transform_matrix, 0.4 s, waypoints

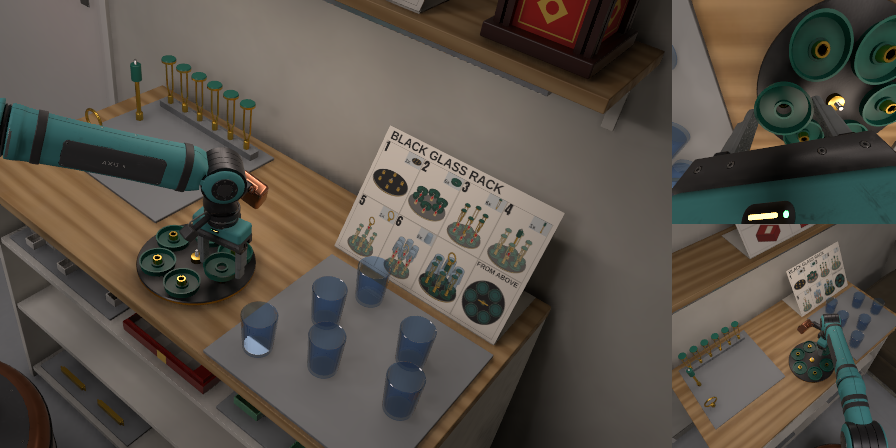R 463 -512 61, 1 0 -100, 3 100 0, 75. Base. Camera -449 -1083 1064, 73 27 -63, 42 -90 11
matrix: -0.999 0.031 0.006 0.463 0.031 1.000 -0.001 -0.512 -0.006 -0.001 -1.000 0.061; gripper: 0.075
base: 0.000 0.000 0.000

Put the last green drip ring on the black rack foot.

matrix: -1.000 0.031 0.004 0.463 0.031 1.000 -0.004 -0.513 -0.004 -0.004 -1.000 0.051; gripper: 0.072
